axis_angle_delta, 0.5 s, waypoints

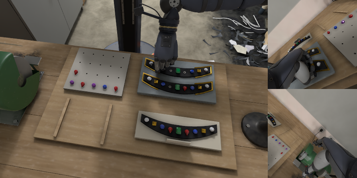R 450 -292 344, 0 0 -100, 100 0 0, 96, tips 15 -12 123, 21 106 124, 4 106 125, -13 107 122, -28 104 102. L 455 120 31, 4 -1 -100, -99 13 -5, 2, tips 17 -34 106, 18 -57 108, 6 -45 63, -10 -43 56, -22 -42 51. Camera 863 32 585, -50 0 -87, 0 100 0

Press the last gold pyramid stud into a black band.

right position: 0.2 0.0 -0.1; rotation: -0.25 0.93 -0.28 0.1
left position: 0.0 0.0 -1.3; rotation: 0.29 0.95 0.12 0.8; gripper: 0.0; thumb: 0.2 -1.8 -0.9; index: 0.3 1.6 -1.0; middle: 0.0 0.1 0.0; ring: 0.0 -0.1 -0.1; little: 0.1 0.0 -0.1
